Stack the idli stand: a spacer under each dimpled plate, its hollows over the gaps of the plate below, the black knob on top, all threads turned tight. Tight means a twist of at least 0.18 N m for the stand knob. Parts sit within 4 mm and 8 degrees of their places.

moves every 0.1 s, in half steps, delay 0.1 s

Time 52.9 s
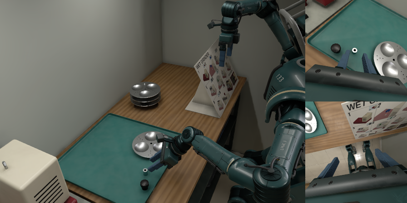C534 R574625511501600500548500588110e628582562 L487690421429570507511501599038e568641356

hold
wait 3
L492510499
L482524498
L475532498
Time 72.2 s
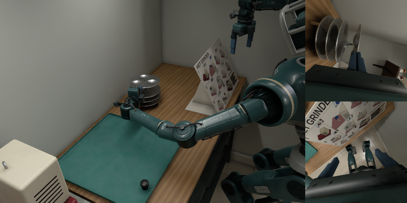C534 R599625538500600500580500560110e669582562 L476667533523503597501400503002e522662433

L501518498
L500514500
L500508500
L500504500498500499500
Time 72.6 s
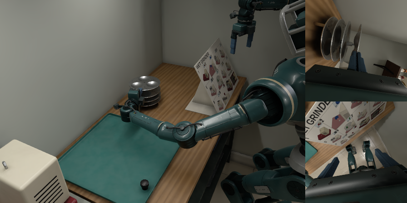C534 R599625538500600500580500560110e669582562 L475670533523503597501400503002e522664434

hold
hold
hold
L500504500
L500508500
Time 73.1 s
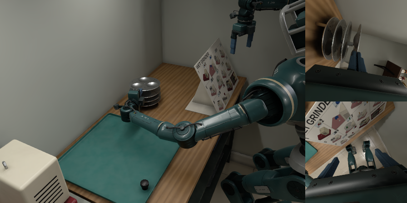C534 R599625538500600500580500560110e669582562 L475671533523504597501400504002e522664434

L500510500
L501508498500500500516
L501508498
L500508500
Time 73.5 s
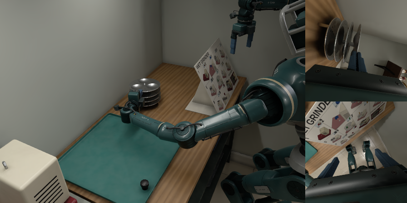C534 R599625538500600500580500560110e669582562 L476672533523504597501400504007e523664434

hold
L500502500
hold
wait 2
L497500484
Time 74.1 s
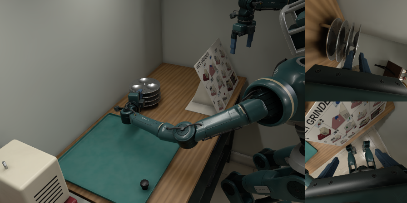C534 R599625538500600500580500560110e669582562 L475673532523504597501400504018e523665434

L493500466500500500532
L491498446496500501500
L492496432490500503500
L499496417481502506500
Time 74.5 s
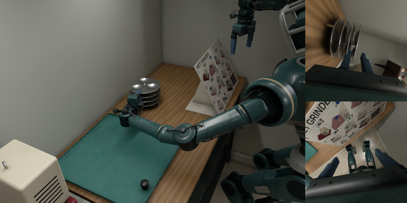C534 R599625538500600500580500560110e669582562 L474674526523505597501400505033e523664430

L505498411472502507500
L508498410468502508500
L508500408465502509500
L508502408465502509500
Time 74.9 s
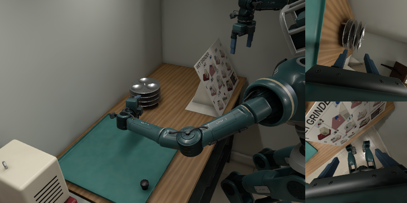C534 R599625538500600500580500560110e669582562 L475673507523525594507403524050e524654413

L508502408465502509500
L508502410465502509500
L508504408465502509500
L508506408465502509500
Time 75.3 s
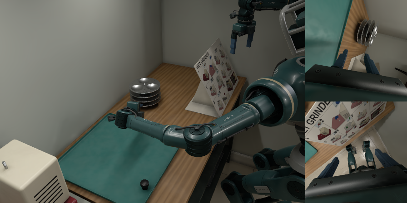C534 R599625538500600500580500560110e669582562 L476673486521550584514414549050e528640401

L506508407465502509500
L506508407465502509500
L509508406465502509500
L507510405465502509500
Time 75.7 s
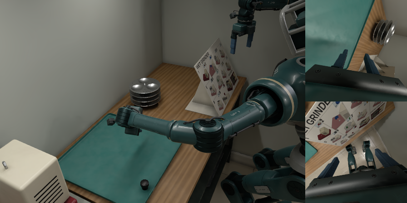C534 R599625538500600500580500560110e669582562 L478675465517572567520431569050e534629393

L507510405465502509500e526464479
L507512405465500509500e527462482
L507512405465500509500
L507514405465502509500
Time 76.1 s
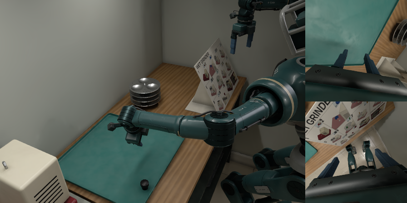C534 R599625538500600500580500560110e669582562 L480677444511588546524453585050e541619388

L505514405466502507500
L506516403466502507500
L507516405465502509500
L507520412468502508500
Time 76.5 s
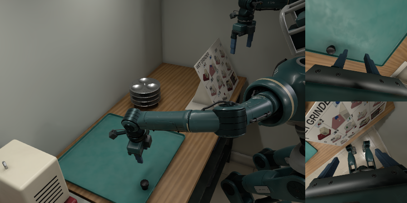C534 R599625538500600500580500560110e669582562 L481680423506598521527478594050e546610386

L505524424472500507500
L502524452484500505500
L501518479493500502500
L502512494
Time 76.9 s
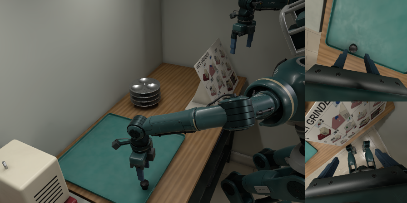C534 R599625538500600500580500560110e669582562 L482685407500600502529498596050e549605386

L500504500
hold
hold
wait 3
L499516497497500501500
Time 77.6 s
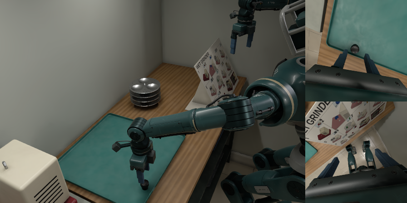C534 R599625538500600500580500560110e669582562 L482687406500600501529499596050e549605386

L498532495
L498540495
L497540497
L500534500
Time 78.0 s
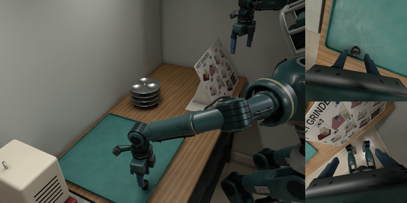C534 R599625538500600500580500560110e669582562 L482693405500600499529501596050e547608387

L500524500
L500514500
hold
hold
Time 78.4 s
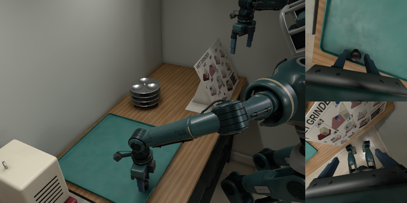C534 R599625538500600500580500560110e669582562 L482698405500600499529501596050e546609387

L500498500500500500460
L500498500500500500460
L500500500500500500460
L500500500500500500461
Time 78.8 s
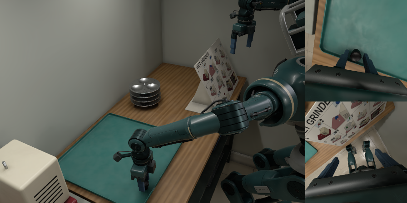C534 R599625538500600500580500560110e669582562 L482698405500600499529501596039e546609387

hold
hold
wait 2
L500486500
L500468500
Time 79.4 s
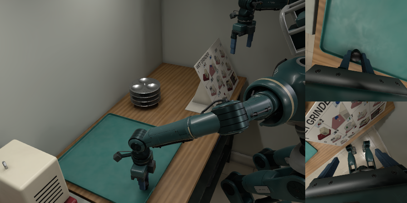C534 R599625538500600500580500560110e669582562 L482698405500600499529501596030e546609387

L500444500
L500426500e522480493
L500422500
L500432500
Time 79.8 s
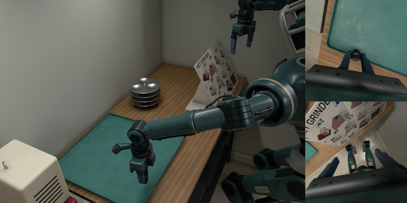C534 R599625538500600500580500560110e669582562 L482687405500600499529501596030e549605386

L500454500
L500474500
hold
hold
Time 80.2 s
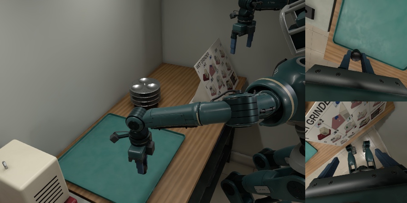C534 R599625538500600500580500560110e669582562 L482676405500600499529501596030e552602386

hold
hold
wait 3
B500500496
B500500485
